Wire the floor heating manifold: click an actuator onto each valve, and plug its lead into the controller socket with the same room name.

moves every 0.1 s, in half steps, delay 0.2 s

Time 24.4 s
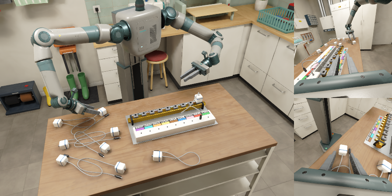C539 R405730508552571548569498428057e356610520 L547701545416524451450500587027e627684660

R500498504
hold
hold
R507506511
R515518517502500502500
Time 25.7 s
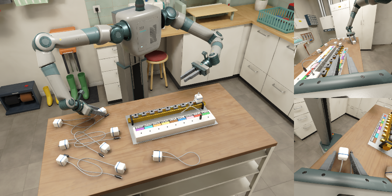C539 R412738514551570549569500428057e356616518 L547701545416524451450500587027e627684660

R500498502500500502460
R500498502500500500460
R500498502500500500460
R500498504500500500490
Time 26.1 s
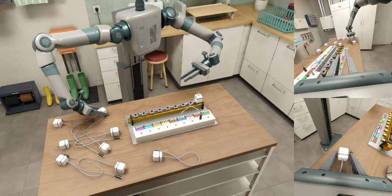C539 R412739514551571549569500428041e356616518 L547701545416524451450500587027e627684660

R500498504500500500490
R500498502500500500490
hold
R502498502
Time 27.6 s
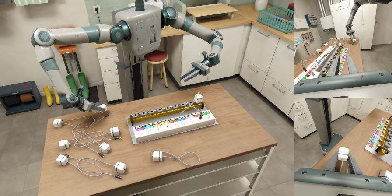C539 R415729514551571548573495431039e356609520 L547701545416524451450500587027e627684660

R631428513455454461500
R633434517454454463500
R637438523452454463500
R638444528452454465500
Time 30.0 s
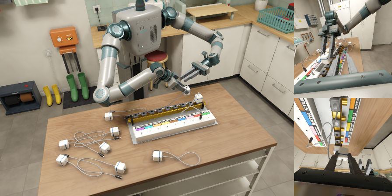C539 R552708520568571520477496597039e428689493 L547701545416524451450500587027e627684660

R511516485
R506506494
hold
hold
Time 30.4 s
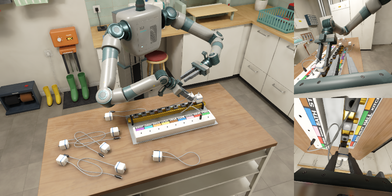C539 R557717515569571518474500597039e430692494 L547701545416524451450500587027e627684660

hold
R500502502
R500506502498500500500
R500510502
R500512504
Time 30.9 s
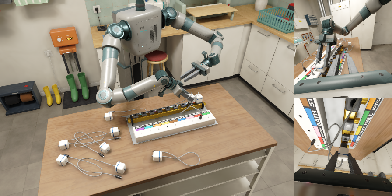C539 R558717514569571518474500597039e430692494 L547701545416524451450500587027e627684660

R500516504
R500520506
R500526506500500504500
R500534506
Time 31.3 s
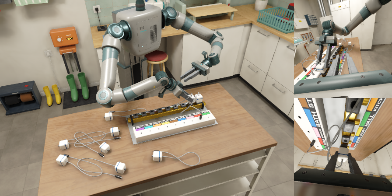C539 R558719514569570517474501597039e430693495 L547701545416524451450500587027e627684660

R500540506501500510500
R499546508
R497540508499500510500
R497538508
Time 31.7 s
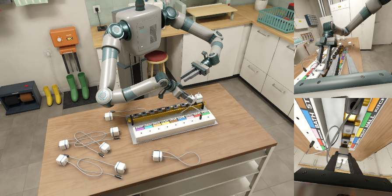C539 R558720514569570517474501597039e430694496 L547701545416524451450501587027e627684660

R498526506500500506500
R498512504500500504500
R498502504500500502500
R498496502
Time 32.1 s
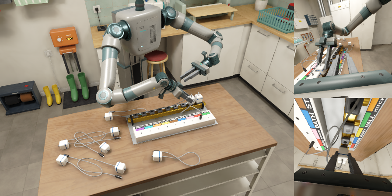C539 R558720514569570517475501597039e430694496 L547701545416524451450501587027e627684660

R498494502500498500500
hold
hold
hold
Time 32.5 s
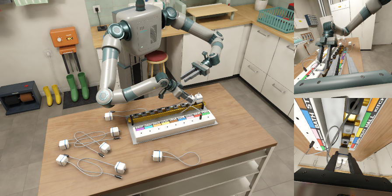C539 R558720514569570518474501597039e429694496 L547701545416524451450500586027e627684660

R500494504500500500514
hold
hold
hold
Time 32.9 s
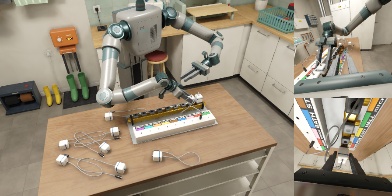C539 R558720514569570518474501597053e429694496 L547701545416524451450500587027e627684660

R498498502
R490490499
R478476496
R457454491
R435436485
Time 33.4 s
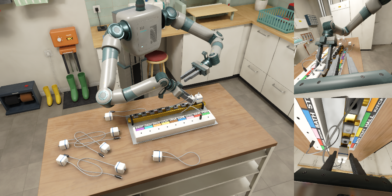C539 R557719514569570518474501597053e429693495 L547701545416524451450500587027e627684660

R411428482500500502500
R391436482498500506500
R375464485497500510500
R366498489497502514507
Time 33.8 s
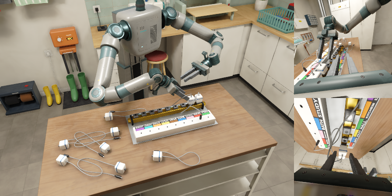C539 R547710512569570518474501597053e419686493 L547701545416524451450500587027e627684660

R360520492499502516500
R358528492499502518500
R358528492497502520500
R360528492497502520500
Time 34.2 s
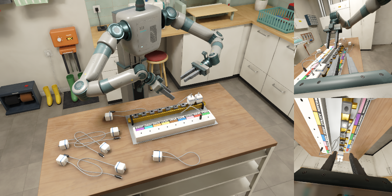C539 R523707509564575515476501597053e397675494 L547701545416524451450500587027e627684660

R360528492497502518500
R360530492497502518500
R358528492497502518500
R358528492497502518500
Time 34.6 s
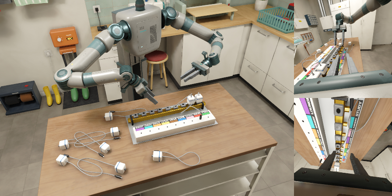C539 R497712507555582513477500597060e375659501 L547701545416524451450500587027e627684660

R358528490497502518500
R360528492497502520500
R360528490495502520500
R358528492495502520500
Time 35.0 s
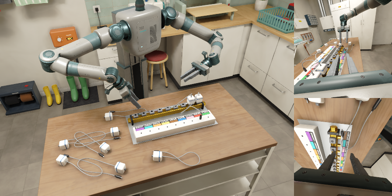C539 R471718505546588511478499598060e360634511 L547701545416524451450500587027e627684660

R358528490495502518500e483408547
R360528492497502518500e489422541
R370526493497502516500e494438534
R384522494497502516500
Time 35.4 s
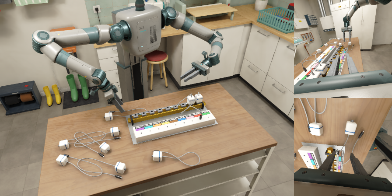C539 R446723503536593507480500598060e355612521 L547701545416524451450500587027e627684660

R412516496497502512500
R442510498497502510500
R470504500
R488500501
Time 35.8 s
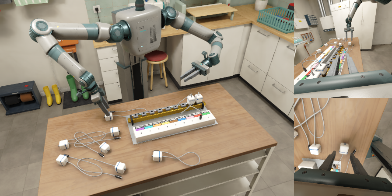C539 R424728501528596505481500598060e354601527 L547701545416524451450500587027e627684660

hold
hold
hold
R506512504
R510526505
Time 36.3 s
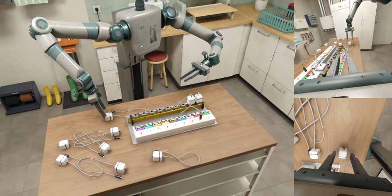C539 R420728501526597505482500598060e354600528 L547701545416524451450500587027e627684660

R516540505500502500500
R518548505
R518546507
R514538507500502500500
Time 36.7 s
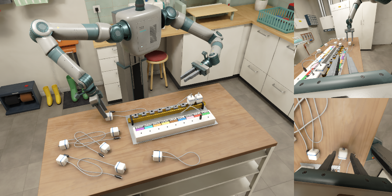C539 R422732501526597505482500598060e354604525 L547701545416524451450500587027e627684660

R508522507
R504510504
hold
hold
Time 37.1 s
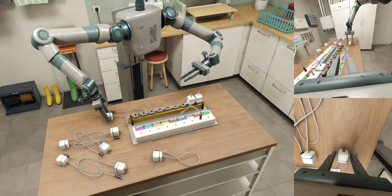C539 R424740502526597505483500599060e355611521 L547701545416524451450500587027e627684660

hold
R500498502500500500460
R500498504500500500460
R500498504500500502460
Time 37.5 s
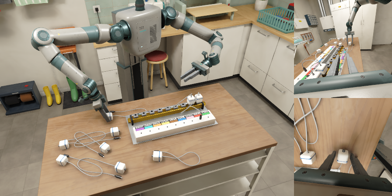C539 R425740502526597505483500599059e355611521 L547701545416524451450500587027e627684660

R500498504500500502490
R502498502500500500490
R502498502500500500490
hold
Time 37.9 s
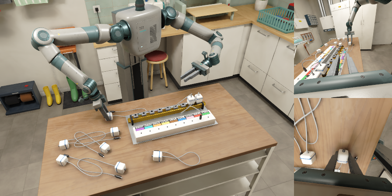C539 R424740502525597505483499599039e355612521 L547701545416524451450500587027e627684660

hold
hold
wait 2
R490490503498498498500
R476482504
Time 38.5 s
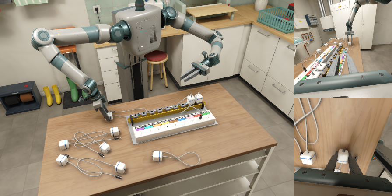C539 R425740502525597505483499599039e355612521 L547701545416524451450500587027e627684660

R458480505498494500500
R444482502498490500500 L500498504
R434490501500486500500
R430494499500486500500
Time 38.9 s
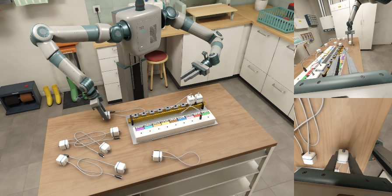C539 R420738502526597505481500598039e355607523 L547701545416524451450500587027e627684660

R428496501500486500500
R428496499500486500500
R426496497500486502500
R426496495500484502500
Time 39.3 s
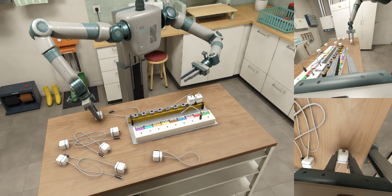C539 R407737502525596507472500596039e354601527 L547701545416524451450500587027e627684660

R421498489500484502500
R413498482498482500500
R405498477498482500500
R402500473498482500500
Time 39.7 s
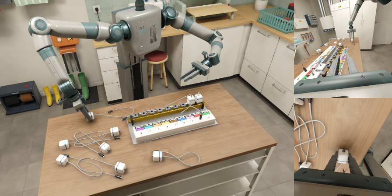C539 R393737500524597509463500593039e351600533 L547701545416524451450500587027e627684660

R402500469500482502500
R404502469500482502500
R412502470500484502500
R422506475500486502500
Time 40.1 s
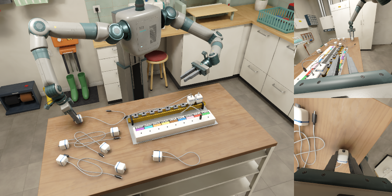C539 R375737494523597512453501588039e347604538 L547701545416524451450500587027e627684660

R443512480
R463516487
R482512495498498500500
R492504499
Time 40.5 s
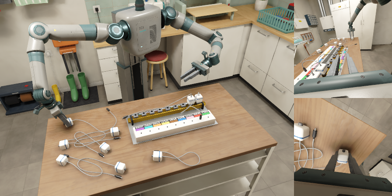C539 R362739489522597514447500585039e345609538 L547701545416524451450500587027e627684660

hold
hold
hold
hold
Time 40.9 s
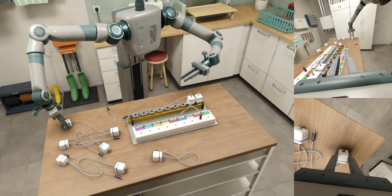C539 R360740489522597513446501584039e345611537 L547701545416524451450500587027e627684660

hold
R502498504500500500514
hold
hold
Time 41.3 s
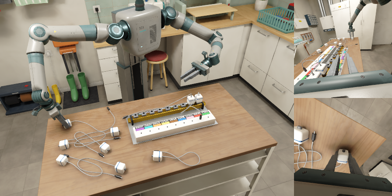C539 R360740489522597513446501584039e345611537 L547701545416524451450500587027e627684660

R500498502
hold
R498488500 L490502499500500498500
R494474500 L476506492502502496500
R488444495 L447516478505504490500
R481416491500500500500 L418526464505504484500
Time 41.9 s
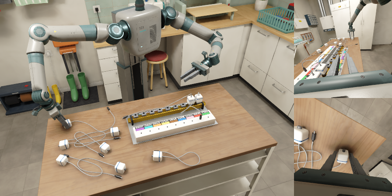C539 R360740489522597513446501584053e345610537 L547701545416524451450501586027e627684660

R482406493511496509500 L393534453507506478500
R490414497525490522500 L377538445510506477500e490466349
R508450507529482540500 L370542441510508475500
R521486513524480558504 L368544441510508475500
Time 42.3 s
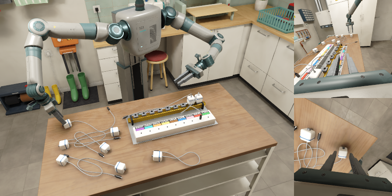C539 R357727487521597515446499584053e345605541 L533706539417533455452502588027e626682646

R527514522505480567500 L370542443510510475500
R526522524481482567500 L371540445510510475500
R525522522462486558500 L375538447510508477500
R523520516449490545500 L383536450509508479500e405484361
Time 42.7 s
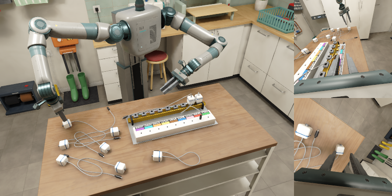C539 R360722488487595529442469575057e352601531 L509714527421548462458503591027e620676617

R521518513442494532500 L387534450509508479500
R519516511436496520500 L383536448509510479500
R519514509435496512500 L375540445510510477500
R516510507448498504500 L377538447509510479500
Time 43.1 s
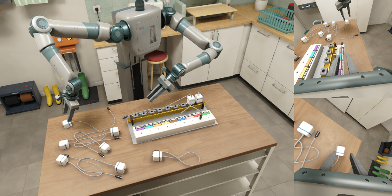C539 R364726492456590502446472580057e355598527 L487721517426561470464502593027e604673591

R512506505464500502500 L389534452509508481500
R506502502480500501500 L418524464507506484500
L447516478505504490500
L475506490
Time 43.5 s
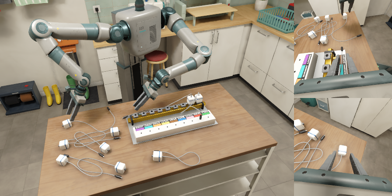C539 R367729493452583472446497584057e354602527 L465728507433572479471500596027e579671571

L492502499500500498500
hold
R500498502
hold
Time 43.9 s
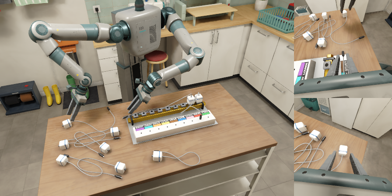C539 R367729493452582469446500584057e353603527 L458730504436575482473499596027e570670566

L498500502
L492508499
L482520497
L472532494498500500500
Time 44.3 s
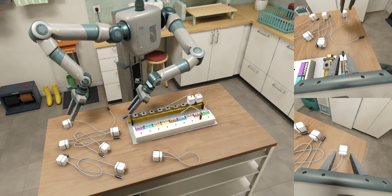C539 R367729493452582469446500584057e353603527 L458731504436575482472500596027e570670566

L466538494
L468536496
L474528496
L486516499
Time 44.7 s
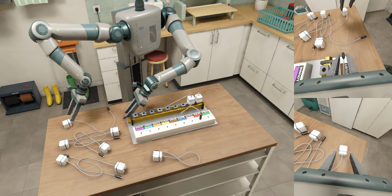C539 R367729493452582469446500584057e353603527 L453737502436575482473500596027e565673566

L494506502
hold
L500498502500500502474
hold
